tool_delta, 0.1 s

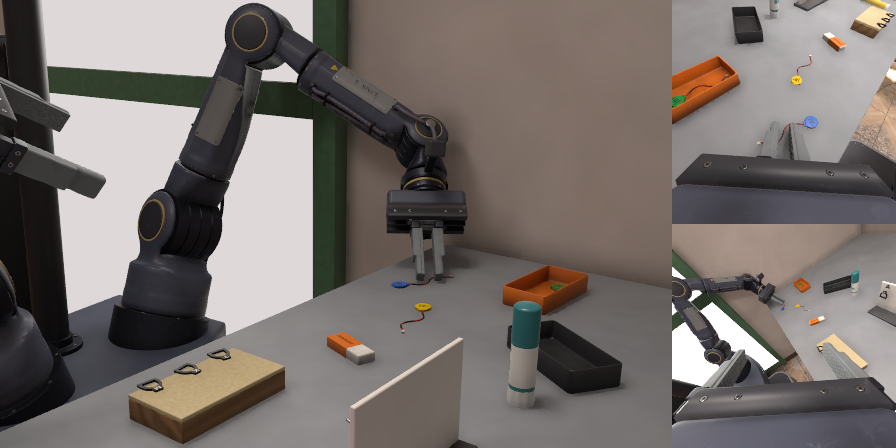R -234 107 671, 64 48 60, 49 35 -80, 110. L 130 325 1002, -1 67 -74, -100 0 1, 14. Camera 340, 0 25 97, 100 -1 0

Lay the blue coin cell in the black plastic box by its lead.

R500500500500500500500 L500500501500500500486
